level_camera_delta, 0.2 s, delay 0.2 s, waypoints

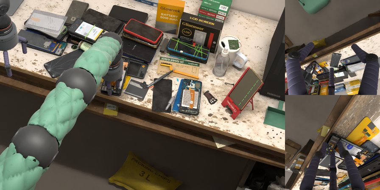R -20 1338 1040, 2 100 9, -75 -4 66, 33. L -340 1153 979, 0 100 0, -95 0 31, 102. Camera 2125, 5 80 60, 100 -7 0

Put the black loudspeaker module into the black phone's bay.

R500504500500500500498 L500500500500500500500
